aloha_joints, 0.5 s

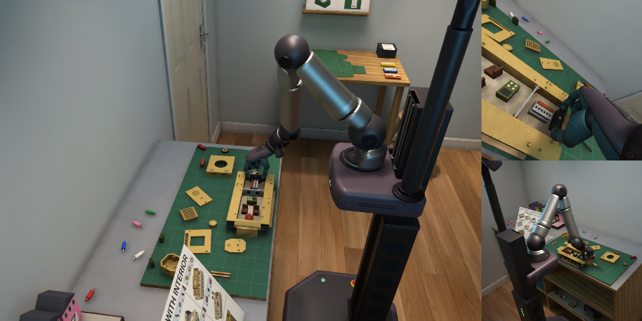R joints -2 46 -29 133 -43 -44 31, 416 -99 75, 1 1 -100, 100 1 1, 25, tips 15 20 124, 15 73 125, 7 45 63, -10 42 56, -22 42 51. Torso joints 799. Base. Camera 291 1112 1010, 12 -81 -58, -99 -15 0
[-0.027, 0.800, -0.503, 2.321, -0.748, -0.770, 0.544, 0.26, 0.015, 0.020, 0.124, 0.015, 0.073, 0.125, 0.007, 0.045, 0.063, -0.010, 0.042, 0.056, -0.022, 0.042, 0.051, 0.799, 0.000, 0.000, 0.000]

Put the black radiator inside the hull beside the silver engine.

[-0.027, 0.820, -0.498, 2.316, -0.732, -0.781, 0.535, 0.10, 0.016, 0.035, 0.121, 0.017, 0.058, 0.122, 0.007, 0.045, 0.063, -0.011, 0.043, 0.056, -0.021, 0.041, 0.052, 0.799, 0.000, 0.000, 0.000]
